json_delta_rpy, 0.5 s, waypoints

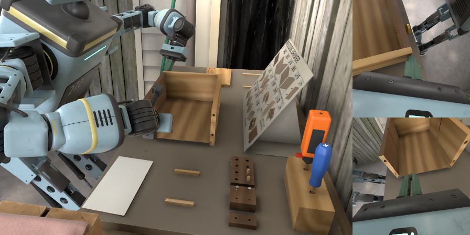R 426 -167 125, 0 84 -54, 100 1 1, 6. L 356 246 136, -28 -54 -80, -88 47 0, 0. Base. Camera 618 -916 551, -16 87 -46, 98 18 0

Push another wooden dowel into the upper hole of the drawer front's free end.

{"right": {"position": {"x": -65.1, "y": 26.5, "z": 12.6}, "rotation": {"roll": 18.1, "pitch": 0.4, "yaw": 0.0}, "grip": 0.00}, "left": {"position": {"x": 0.2, "y": -0.5, "z": 0.3}}}
